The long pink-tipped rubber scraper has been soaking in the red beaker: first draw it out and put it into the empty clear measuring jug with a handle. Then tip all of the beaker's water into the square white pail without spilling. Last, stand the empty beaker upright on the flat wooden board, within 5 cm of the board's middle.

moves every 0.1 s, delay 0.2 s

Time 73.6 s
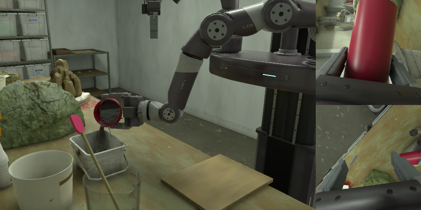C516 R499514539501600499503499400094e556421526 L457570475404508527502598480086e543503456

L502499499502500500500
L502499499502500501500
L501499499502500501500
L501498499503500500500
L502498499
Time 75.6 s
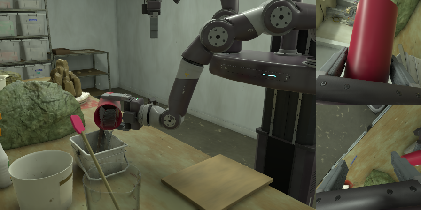C516 R499514539501600499503499400094e556421526 L458568473404498528499600505086e543507454

L503492492515500503500
L503492491516500503500
L503492491516500502500
L502493493512500502500
L502495496508500501500
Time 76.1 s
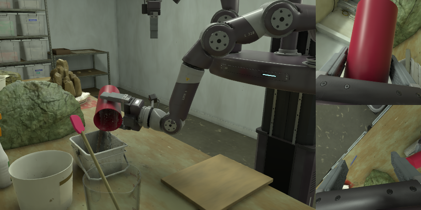C516 R499514539501600499503499400094e556421526 L458565469404488526497595531086e544510452

L502497498504500501500
hold
hold
hold
hold
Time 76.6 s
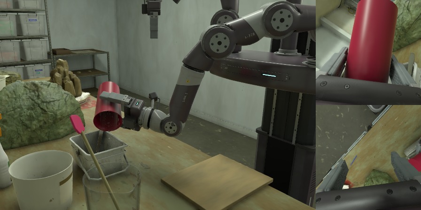C516 R499514539501600499503499400094e556421526 L458564467404484525495591541086e544511452

hold
hold
hold
L501500501498500500500
L501501503494499499500
